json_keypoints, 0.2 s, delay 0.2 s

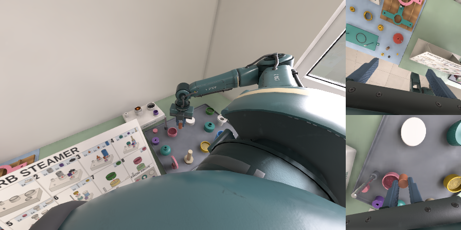R 358 -363 90, 1 0 -100, -83 -55 -1, 22. L 438 367 434, 0 0 -100, 0 -100 0, 110. Base. Head -43 46. Camera 88 -55 577, 51 -48 -72, -68 -73 0
{"right": {"points": [357.2, -364.0, 209.9, 375.1, -351.9, 90.0, 340.4, -375.0, 89.7]}, "left": {"points": [437.5, 367.0, 554.1, 437.6, 302.1, 434.1, 437.5, 432.1, 434.2]}, "base": [0.0, 0.0, 0.000], "head": [-0.749, 0.798]}

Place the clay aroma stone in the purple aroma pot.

{"right": {"points": [453.4, -365.3, 235.5, 470.5, -354.4, 115.7, 438.6, -375.7, 115.3]}, "left": {"points": [437.7, 367.4, 554.2, 437.8, 302.4, 434.2, 437.7, 432.4, 434.3]}, "base": [-0.1, 0.0, 0.000]}
